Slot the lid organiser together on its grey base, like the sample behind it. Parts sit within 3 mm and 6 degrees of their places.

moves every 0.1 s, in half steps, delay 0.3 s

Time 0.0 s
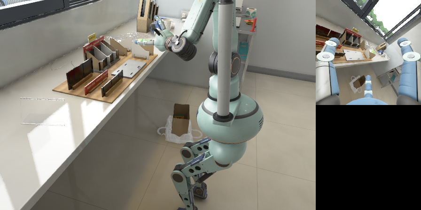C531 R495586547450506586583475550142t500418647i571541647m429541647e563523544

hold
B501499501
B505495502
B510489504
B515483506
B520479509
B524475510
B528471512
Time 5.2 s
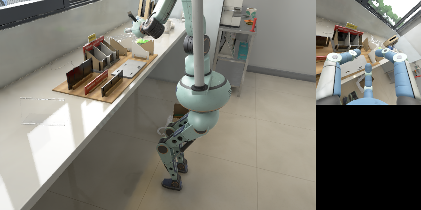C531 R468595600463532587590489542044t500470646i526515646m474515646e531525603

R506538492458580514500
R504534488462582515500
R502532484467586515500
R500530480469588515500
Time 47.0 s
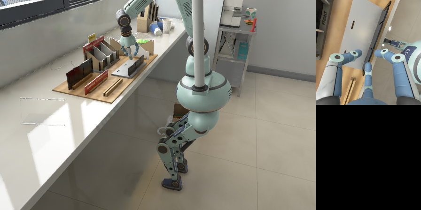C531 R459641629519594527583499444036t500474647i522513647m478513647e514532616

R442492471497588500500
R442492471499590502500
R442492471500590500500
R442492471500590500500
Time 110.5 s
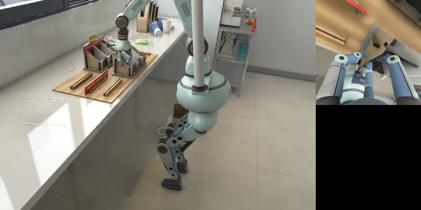C531 R453650617501600500532500595018t500482647i513508646m486509646e517531617

R510424475499492504500t500497500
R485448462501468513500
R458482449504440525500
R446508448502428531500
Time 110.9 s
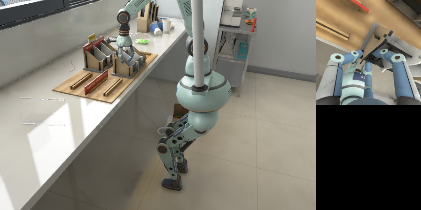C531 R455640615499600500531500595035t500474647i522513646m478513646e527527617

R448516455498426533500
R455516463495432531500
R462514470491442526500
R466514478489450522500
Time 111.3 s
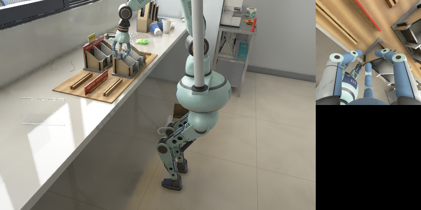C531 R446637604482598497488501599037t500473647i523513646m478513646e528526615

R469514482490456517500
R472514480491458516500
R472514480488456516500
R469514478485452514500
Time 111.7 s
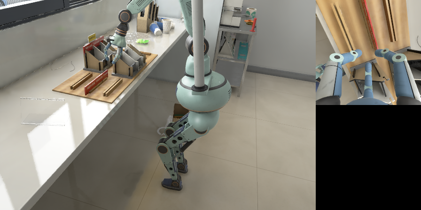C531 R438640598469593480448501586037t500473647i523513646m477513646e524528616

R462516475482446514500
R455522467479442515500
R448528460475440514500
R453530463481456509500
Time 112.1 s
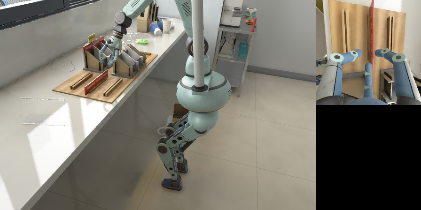C531 R431642592470587460422502563037t500473647i523513646m477513646e514533618

R462530470491478506500
R481518482496494502500
R496508492
hold
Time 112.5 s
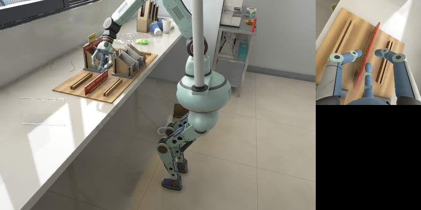C531 R421648584481577439405502531037t500473647i523513646m477513646e498544619

hold
R499518502502500501500t500503500i499499500m502499500
R498538503t500505500i496498500m504498500
R498546503t500505500
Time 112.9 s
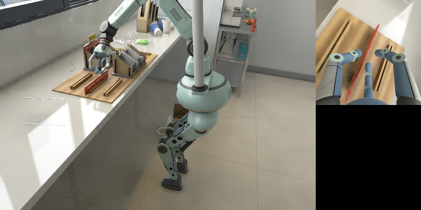C531 R420650582482576438405502530037t500473647i523513646m477513646e496545619

R499546502t500505500i496498500m504498500
R500538500t500505500i496498500m504497500
R502528501t500505500i496498500m504497500
R500514500502500501500t500505500i496498500m504497500
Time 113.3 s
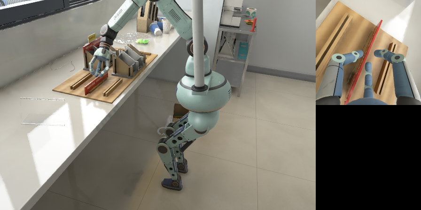C531 R419657583482577439405501530029t500478647i520512646m481511647e492549620

R500506500t500505500i496497500m504498500
Rt500505500i496497500m504498500
Rt500505500i496497500m505498500
Rt500505500i496498500m505498500
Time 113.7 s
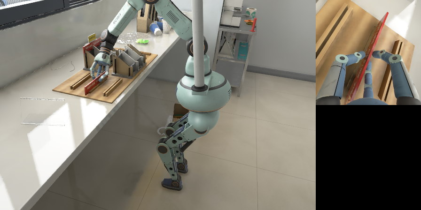C531 R419662583481577439405501530018t500484647i516509646m485508647e490551620

Rt500501500i496498500m505497500
Ri495497500m500499500
hold
Rt500508496i494496496m508494495
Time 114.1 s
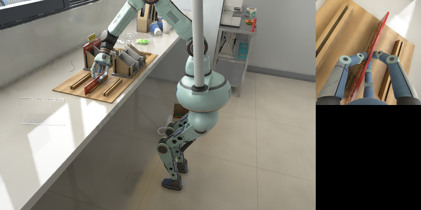C531 R419662583481577439405501530009t500489647i512507647m489507647e490551620

Rt500519490i482488486m522486485
Rt500529481i471482473m532481472
Rt500531478i471481471m531480470
R500494500i471481472m529480471
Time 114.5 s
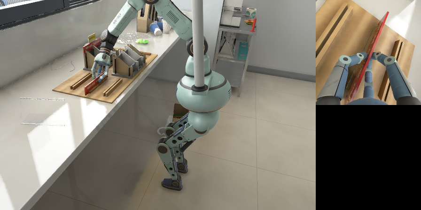C531 R419662583481577439405501530004t500489647i507506646m492506646e490551620

R499472502i471481471m529480472
R499444502t500529480m530480470
R499416504
R503400507
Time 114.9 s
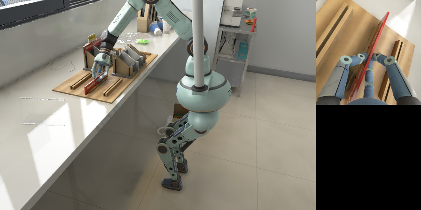C531 R419662583481577439405501530000t500491646i506505644m495505645e491550620

R507392517
R510396530498500499500
R517410545
R523420561498498499500
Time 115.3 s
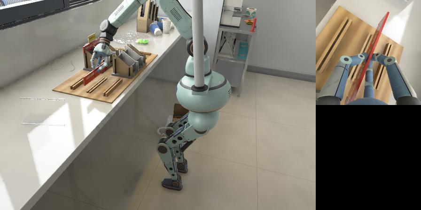C531 R420643584481577439405500530000t500491646i506505644m495505645e502540620

R531438577
R536456590
R538478597
R540494598
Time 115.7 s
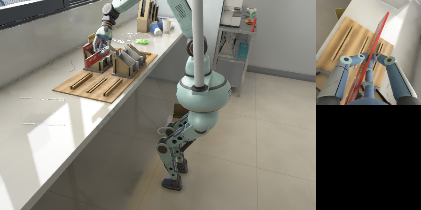C531 R424624595482577438405501530000t500491646i506505644m495505645e512534623

R542508599500500497500
R542514602
R540518601
R540520598501498498500
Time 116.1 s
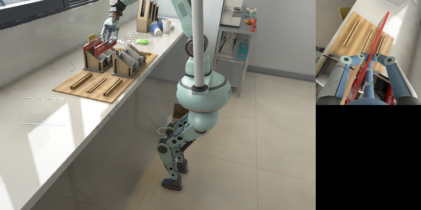C531 R432619616482576438405501530000t500491646i506505644m495505645e517532628

R538520594
R535522587
R526522566
R517520545
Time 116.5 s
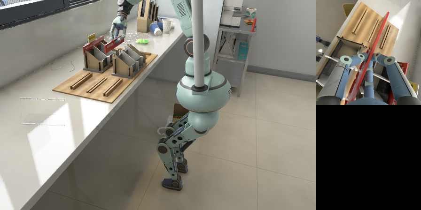C531 R441623637483576438404502529000t500491646i506505644m495505645e516534636

R508514523
hold
Rt500528480
hold
